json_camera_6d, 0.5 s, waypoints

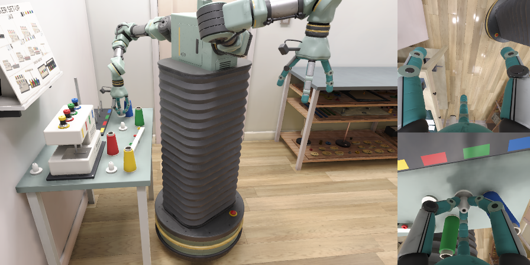R -436 -121 1579, -3 88 47, 52 -39 77, 16, tips 0 -16 146, 14 9 147, -14 7 146. L 310 -127 824, -3 89 46, -67 -36 65, 142, tips 0 82 147, 71 -41 147, -71 -41 147. Base. Camera 698, 3 -89 -46
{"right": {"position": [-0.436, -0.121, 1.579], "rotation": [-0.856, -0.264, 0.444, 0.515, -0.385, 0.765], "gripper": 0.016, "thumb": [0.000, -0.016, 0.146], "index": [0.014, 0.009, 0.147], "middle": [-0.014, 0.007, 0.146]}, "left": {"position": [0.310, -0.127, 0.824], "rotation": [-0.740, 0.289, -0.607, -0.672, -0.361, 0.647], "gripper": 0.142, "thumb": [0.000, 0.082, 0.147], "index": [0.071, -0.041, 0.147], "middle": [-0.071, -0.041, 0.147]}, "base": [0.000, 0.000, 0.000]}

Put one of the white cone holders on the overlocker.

{"right": {"position": [-0.562, -0.226, 1.628], "rotation": [-0.367, -0.441, 0.819, 0.930, -0.141, 0.340], "gripper": 0.001, "thumb": [0.000, -0.006, 0.141], "index": [0.001, 0.000, 0.140], "middle": [0.000, 0.000, 0.139]}, "left": {"position": [0.310, -0.128, 0.824], "rotation": [-0.740, 0.289, -0.607, -0.672, -0.361, 0.647], "gripper": 0.142, "thumb": [0.000, 0.082, 0.147], "index": [0.071, -0.041, 0.147], "middle": [-0.071, -0.041, 0.147]}, "base": [0.000, 0.000, 0.000]}
